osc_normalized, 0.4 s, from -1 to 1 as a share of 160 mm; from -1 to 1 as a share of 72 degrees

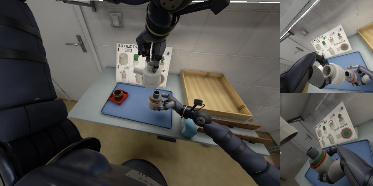R 434 104 122, -41 88 -24, 90 43 0, 61, tips 15 8 125, 24 83 125, 6 84 125, -10 42 56, -22 42 50. L 415 137 352, 0 -1 -100, -79 -61 1, 34, tips 14 -23 124, 24 -72 125, 6 -72 125, -10 -43 56, -22 -42 51. Camera 121 37 534, 60 31 -74, 46 -89 0

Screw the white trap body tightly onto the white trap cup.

[0.000, 0.000, 0.000, 0.000, 0.000, 0.000, 0.04, 0.000, 0.000, 0.000, 0.000, 0.000, 0.000, 0.000, 0.000, 0.000, 0.000, 0.000, 0.000, 0.000, 0.000, 0.000, 0.073, -0.164, -0.119, 0.007, 0.000, 0.356, 0.61, 0.000, 0.000, 0.000, 0.000, 0.000, 0.000, 0.000, 0.000, 0.000, 0.000, 0.000, 0.000, 0.000, 0.000, 0.000]
